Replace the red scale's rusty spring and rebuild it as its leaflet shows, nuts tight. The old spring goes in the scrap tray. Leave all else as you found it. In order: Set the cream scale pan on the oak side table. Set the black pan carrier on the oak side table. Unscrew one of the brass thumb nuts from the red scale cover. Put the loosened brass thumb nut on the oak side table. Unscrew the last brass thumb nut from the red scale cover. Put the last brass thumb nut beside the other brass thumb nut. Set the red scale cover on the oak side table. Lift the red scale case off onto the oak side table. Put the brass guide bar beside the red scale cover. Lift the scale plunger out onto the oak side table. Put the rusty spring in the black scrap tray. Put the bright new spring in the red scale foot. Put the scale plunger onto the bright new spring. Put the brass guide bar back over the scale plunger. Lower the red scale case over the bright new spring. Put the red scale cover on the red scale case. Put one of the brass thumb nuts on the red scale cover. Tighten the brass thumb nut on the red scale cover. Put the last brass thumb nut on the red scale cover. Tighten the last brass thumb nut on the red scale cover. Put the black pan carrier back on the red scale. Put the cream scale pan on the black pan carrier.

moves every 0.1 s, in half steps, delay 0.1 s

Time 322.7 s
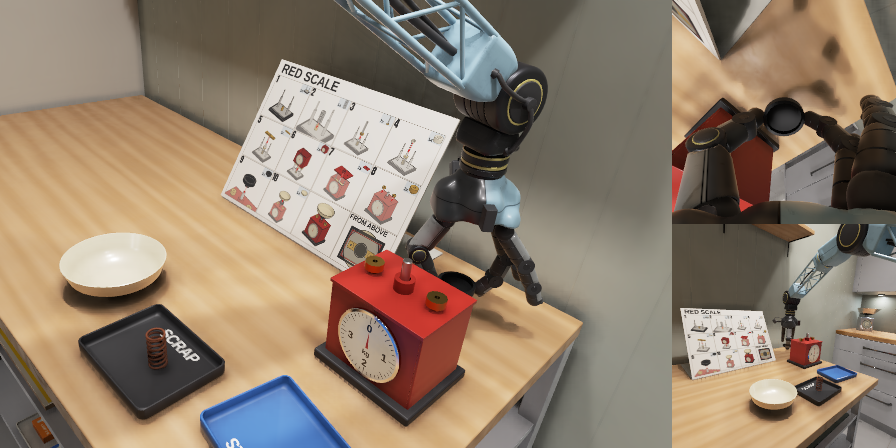C529 R554605413503600501600497505050t500462676i530604672m500536678r470604672e463488360

R477402476498482500500
R471412473500478502500i500496502
R466428465500472502500i500496502r500498501
R464442461500468502500
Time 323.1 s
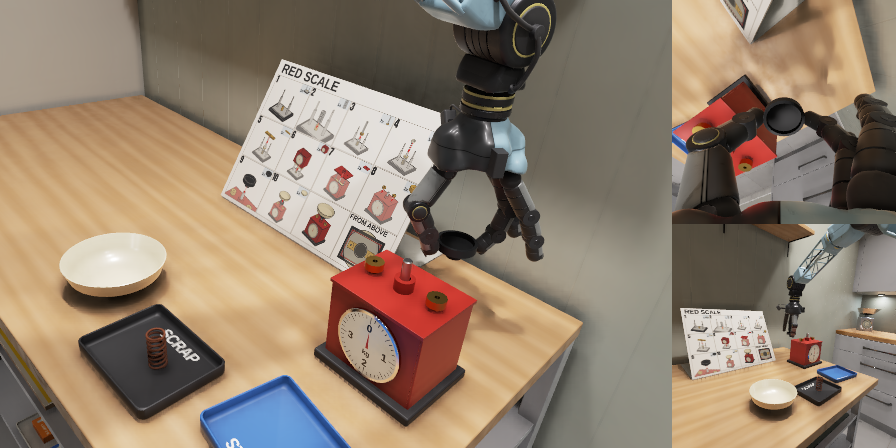C529 R549585407503600501598497520050t500462676i530599675m500536678r470599675e456473354

R462450462498466502500
R459452458498464500500
R457462456498464500500
R455472456500464502500
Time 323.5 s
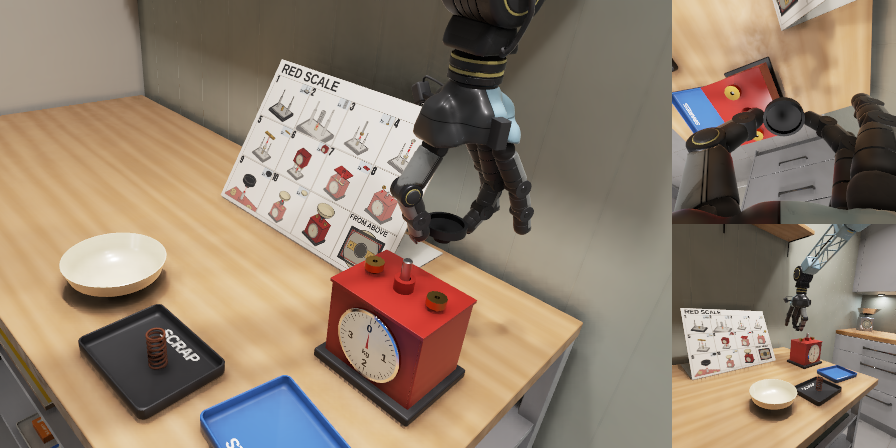C529 R540574398503600501588496546050t500462676i530596676m500536678r470598676e448457343

R457486456500464502500
R459496456500464502500
R464500461498470502500
R471500473498478502500
